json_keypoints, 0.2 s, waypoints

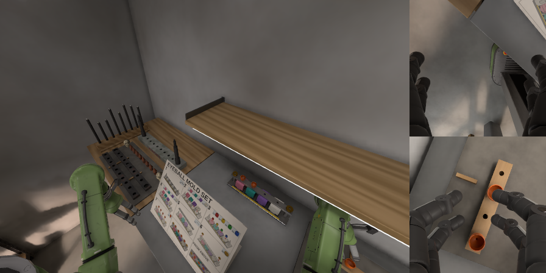R 349 -505 93, -17 -50 -85, -96 29 3, 36, tips 19 -26 147, 18 26 146, -18 26 147, -18 -26 147. L 369 379 137, 0 0 -100, 0 -100 0, 126, tips 18 74 147, 18 -74 147, -18 -74 147, -18 74 147. Base. Camera 119 6 746, 80 6 -59, 7 -100 0
{"right": {"points": [369.6, -445.7, 195.3, 375.6, -513.1, 92.4, 322.4, -497.1, 93.8], "thumb": [18.7, -26.0, 146.6], "index": [18.4, 25.6, 146.3], "middle": [-18.4, 25.6, 146.6], "ring": [-18.4, -26.3, 146.8]}, "left": {"points": [369.5, 379.5, 256.6, 369.5, 306.3, 136.6, 369.4, 452.4, 136.5], "thumb": [18.4, 74.0, 146.6], "index": [18.4, -74.1, 146.5], "middle": [-18.4, -74.1, 146.5], "ring": [-18.4, 74.1, 146.5]}, "base": [0.0, 0.0, 0.000]}

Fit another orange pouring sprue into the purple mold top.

{"right": {"points": [349.1, -462.9, 186.8, 346.0, -535.9, 87.6, 295.0, -513.4, 88.3], "thumb": [18.7, -26.1, 146.6], "index": [18.4, 24.8, 146.2], "middle": [-18.4, 25.7, 146.5], "ring": [-18.4, -26.4, 146.8]}, "left": {"points": [369.6, 379.5, 256.6, 369.5, 306.5, 136.6, 369.4, 452.6, 136.6]}, "base": [0.1, -0.1, 0.000]}
